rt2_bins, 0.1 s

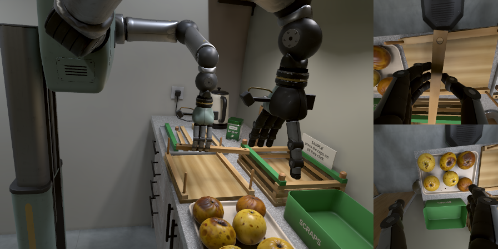R 505 -455 301, 0 0 -100, 0 100 0, 126, tips 0 -75 145, 23 74 147, 0 74 147, -23 74 147. L 450 -52 151, -1 -7 -100, 14 99 -7, 16, tips 0 18 145, 23 -15 146, 0 -15 147, -23 -15 147. Base. Camera 198 -934 521, 21 93 -31, 98 -19 8

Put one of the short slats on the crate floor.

0 128 128 128 128 128 128 0 128 128 128 128 128 128 128 128 128 128 128 128 128 112 127 127 127 138 252 128 128 128 128 128 128 128 128 128 128 128 128 128 128 128
